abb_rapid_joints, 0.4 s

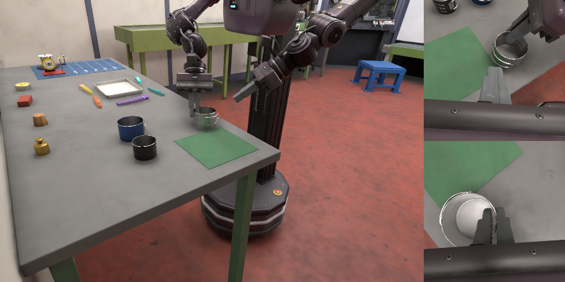R joints 57 -9 -68 62 -57 -41 -105, 508 235 42, 28 41 -87, 82 -57 0, 6. L joints 43 108 -81 126 -6 9 -110, 423 336 108, 63 -45 -64, -58 -81 0, 0. Torso joints 760. Camera 925 869 364, -53 -69 -48, -80 60 3
T_ROB_R: MoveAbsJ [56.5,-9.1,-68.3,62.3,-56.8,-41.0,-104.8], vmax, fine, tool0;
T_ROB_R: g_MoveTo 6.1;
T_ROB_L: MoveAbsJ [43.4,108.1,-80.8,125.6,-5.6,9.1,-109.5], vmax, fine, tool0;
T_ROB_L: g_MoveTo 0.0;
Set_torso [760.1];

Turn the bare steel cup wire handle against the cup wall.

T_ROB_R: MoveAbsJ [56.5,-9.0,-68.3,62.4,-56.9,-41.0,-104.8], vmax, fine, tool0;
T_ROB_R: g_MoveTo 26.1;
